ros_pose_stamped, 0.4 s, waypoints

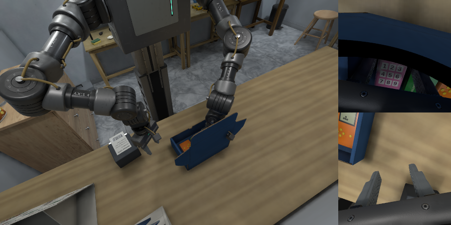R 468 -249 148, 12 8 -99, 53 -85 0, 50. L 525 32 18, -1 0 -100, -1 -100 0, 59. Base. Camera 834 -292 762, -61 24 -76, 48 87 -11
right_pose: {position: {x: 0.4682, y: -0.2492, z: 0.1477}, orientation: {x: -0.959, y: -0.275, z: -0.069, w: 0.021}}
right_gripper: {position: 0.0502}
left_pose: {position: {x: 0.5252, y: 0.0320, z: 0.0183}, orientation: {x: 1.000, y: -0.004, z: -0.003, w: 0.001}}
left_gripper: {position: 0.0588}
base: {forward: 0.0000, left: 0.0000, turn_left: 0.000}

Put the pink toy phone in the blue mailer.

right_pose: {position: {x: 0.4681, y: -0.2492, z: 0.1479}, orientation: {x: -0.959, y: -0.275, z: -0.069, w: 0.021}}
left_pose: {position: {x: 0.5252, y: 0.0344, z: 0.0181}, orientation: {x: 1.000, y: -0.006, z: -0.002, w: 0.000}}
left_gripper: {position: 0.0590}
base: {forward: 0.0000, left: 0.0000, turn_left: 0.001}
